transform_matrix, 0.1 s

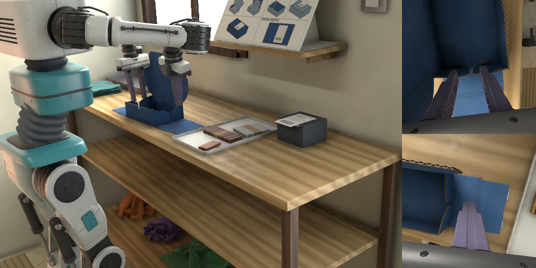R 465 -104 896, 17 16 -97, -2 -99 -16, 0. L 469 170 869, 2 -9 -100, -100 2 -2, 40. Base. Camera -541 -1432 1350, 60 73 -33, 75 -65 -6
right matrix: 0.986 -0.021 0.168 0.465 -0.047 -0.987 0.156 -0.104 0.163 -0.162 -0.973 0.896; gripper: 0.000
left matrix: -0.018 -1.000 0.023 0.469 -0.995 0.016 -0.095 0.170 0.095 -0.025 -0.995 0.869; gripper: 0.040
base: 0.000 0.000 0.000

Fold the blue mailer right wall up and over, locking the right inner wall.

right matrix: 0.988 -0.023 0.155 0.462 -0.030 -0.999 0.043 -0.162 0.154 -0.047 -0.987 0.886
left matrix: -0.016 -1.000 -0.003 0.464 -0.996 0.016 -0.087 0.172 0.087 0.001 -0.996 0.851; gripper: 0.042
